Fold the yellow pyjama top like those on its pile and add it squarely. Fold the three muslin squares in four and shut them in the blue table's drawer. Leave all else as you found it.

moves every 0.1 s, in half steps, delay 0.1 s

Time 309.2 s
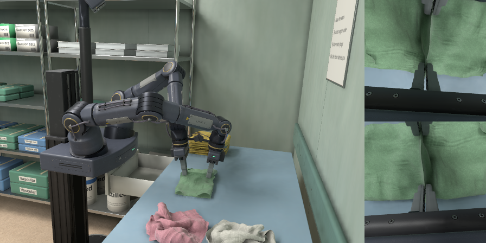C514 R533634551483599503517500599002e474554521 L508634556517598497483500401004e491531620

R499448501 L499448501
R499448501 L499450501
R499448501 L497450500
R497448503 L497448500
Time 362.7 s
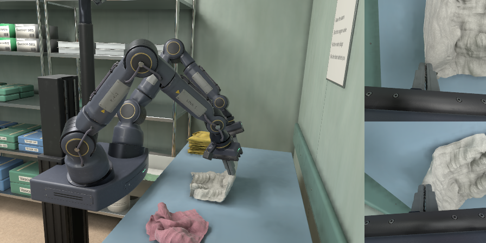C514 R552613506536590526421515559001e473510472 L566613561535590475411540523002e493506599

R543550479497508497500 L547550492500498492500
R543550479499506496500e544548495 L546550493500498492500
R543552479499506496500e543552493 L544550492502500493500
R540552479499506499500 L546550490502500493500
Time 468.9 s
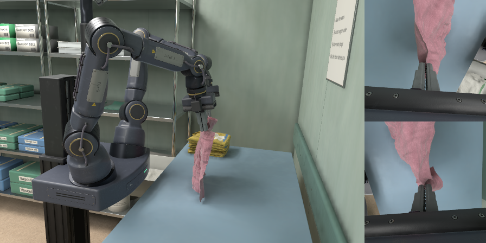C514 R521570513524597509593480469001e442495465 L531570569516597483402517505002e449494608

R450444508500496492500 L474442507508524488500
R459456505502496493500 L479452506506520489500
R470470506 L484466504505514493500
R483482505 L491482502502508496500
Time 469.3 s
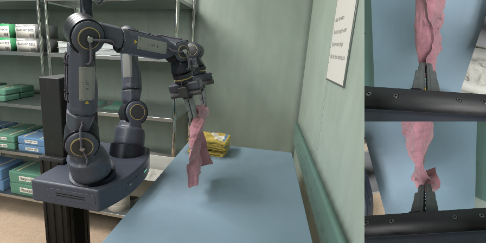C514 R512560514528595510593475472001e433494463 L526560570521596485405524521002e440493603

R496494501499500499500
hold
hold
hold
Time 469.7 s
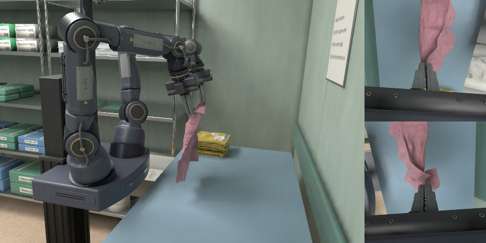C514 R511558515529595510593475472001e431493462 L525558570523596485407526524002e438493602

hold
hold
hold
hold
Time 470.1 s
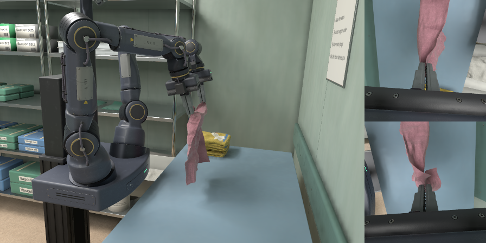C514 R511558515529595510593475472001e431493463 L525558570523596485406526524002e438493602

hold
hold
hold
hold
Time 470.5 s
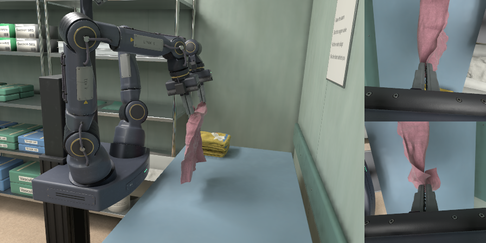C514 R511558515529595510593475472001e431493463 L525558570523596485406526524002e438493602

hold
hold
hold
hold
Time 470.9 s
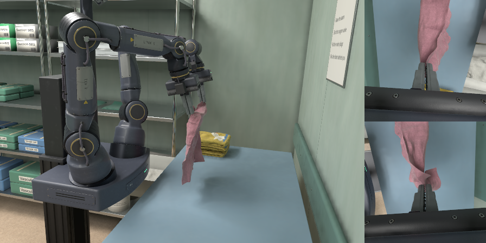C514 R511558515529595510593475472001e431493463 L525558570523596485406526524002e438493602

hold
hold
hold
hold
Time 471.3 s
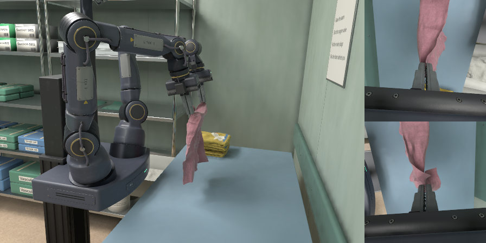C514 R511558515529595510593475472001e431493462 L525558570523596485406526524002e438493602

hold
hold
hold
hold
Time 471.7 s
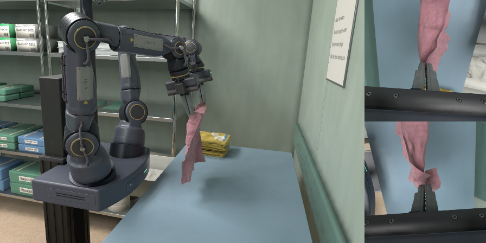C514 R511558515529595510593475472001e431493462 L526558570523596485406526524002e438493602

hold
hold
hold
hold
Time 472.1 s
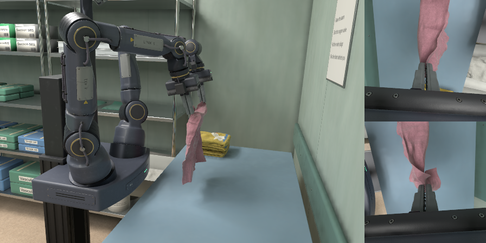C514 R511558515529595510593475472001e431493462 L526558570523596485406526524002e438493602

hold
hold
hold
hold
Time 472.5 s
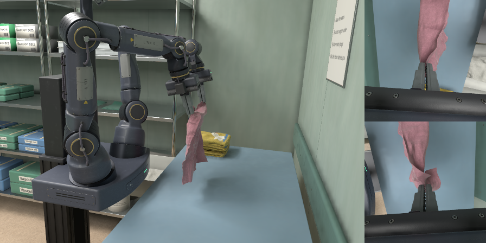C514 R511558515529595510593475472001e431493462 L525558570523596485406526524002e438493602

hold
hold
hold
hold
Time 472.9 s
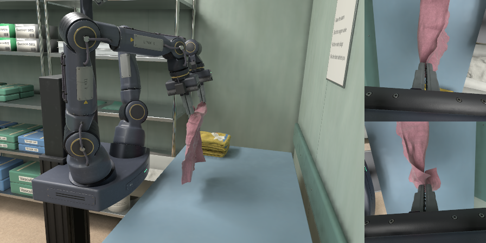C514 R511558515529595510593475472001e431493462 L525558570523596485406526524002e438493602

R512498495501500499500 L513498496
R530500488502500496500 L531498493497500497500
R550502481500500494500 L554498488496500496500
R563504477500498492500 L566498486496500493500
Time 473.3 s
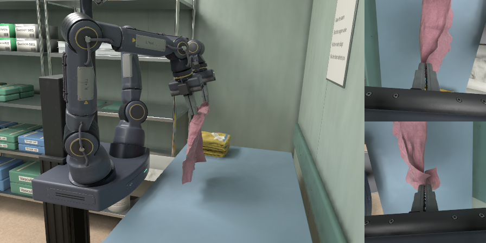C514 R515559513531595510592473472001e433494463 L530558569524596484407527524002e441493604

R569504474499500490500 L571498483495498491500
R570504473499500490500 L573498482495500491500
R569504474500500489500 L570498481495500491500
R570506476500500489500 L570498481495500491500
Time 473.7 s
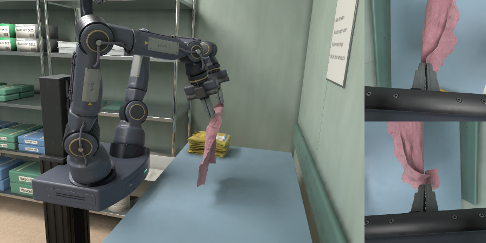C514 R531560508536593510591468473001e441495464 L546558566529594480408533523002e457495612

R572506477499502490500 L572498480495498491500
R574506477499502490500 L574498480495498491500
R580506475499502487500 L580502478496498490500
R585506474499504487500 L585506474495496488500
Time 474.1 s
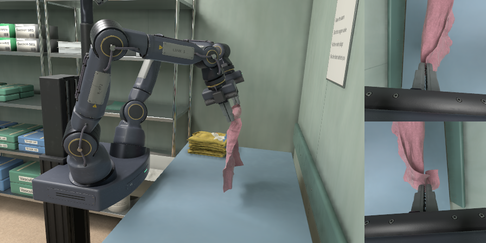C514 R548561503543590510588461472001e450497465 L563558562534591477410539520002e474501616

R582506476499504487500 L582510473495496488500e574536497
R573510479498504489500 L572514480496496490500
R546518485500504492500 L544518486496496490500
R519528494502506493500 L519528494496496493500
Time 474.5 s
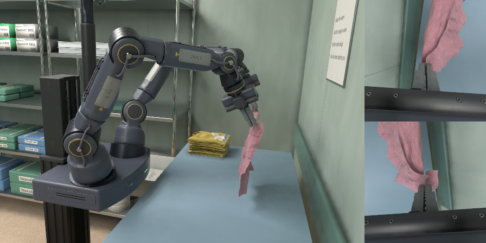C514 R565564499550586508584454470001e461502467 L580561557541588475413546516002e489508615

R496546498503506500500 L494548500497496500500
R480562505505506506500 L479564506498494507500
R463562510507506510500 L460562513500494511500
R446548515505504512500 L443548515501494513500
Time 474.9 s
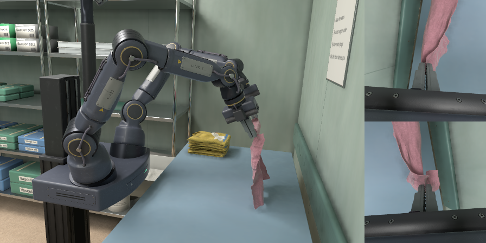C514 R564575499549587508583456465001e464503467 L579572558541588475411544512002e491509616

R434538517505504512500 L433538516501494513500
R431536517505504512500 L431536517502496511500
R434536517505504512500 L433538519502496511500
R436538516505504512500 L434538517502496511500
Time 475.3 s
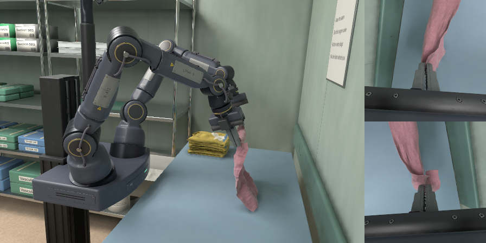C514 R551584503542590510585465461001e460501466 L565581561534592478407536509002e484506617

R439536516505504509500 L437538517501496510500
R439538516504502507500 L437538517500496508500
R439538516504502507500 L437540517500496508500
R439540516502502509500 L437542515501498510500
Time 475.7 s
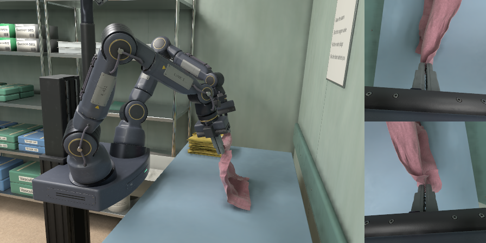C514 R537593506536592512586471458001e457500466 L552590565528594479405530506002e477503618

R439542516504504510500 L439542516502498509500
R440542515504504507500 L440540517502496509500
R439542516504502507500 L437542517501496510500
R440540515502502509500 L439540516501496507500
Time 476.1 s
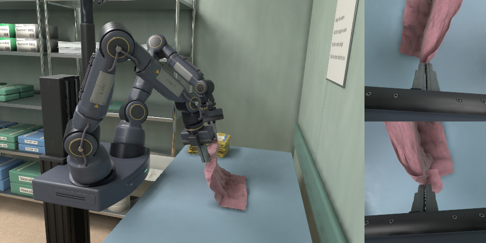C514 R524602509531594513586478455001e455498467 L539600569522596481403523504002e472501617

R439540516502502509500 L439540516501496507500
R437540517502504509500 L437540517502498509500
R439538516504504507500 L439538516502496509500
R443538515504504507500 L440538515501494507500
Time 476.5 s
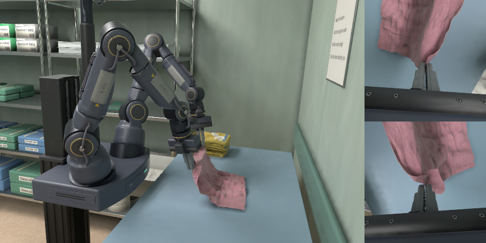C514 R511611513526596515586484452001e455498470 L525609572517597482401517502002e469500617

R453530511503504506500 L450530514500496506500
R464520509503504506500 L463520510500498506500
R480508505 L480508505500498503500
L493502501
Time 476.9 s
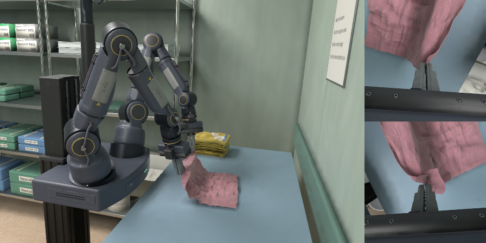C514 R502617515522596516586489450001e456498474 L516615575513598482401513499002e467499616

hold
hold
hold
R509496498500504500500 L510494496501498501500
R523492495499510501500 L526488495501494501500
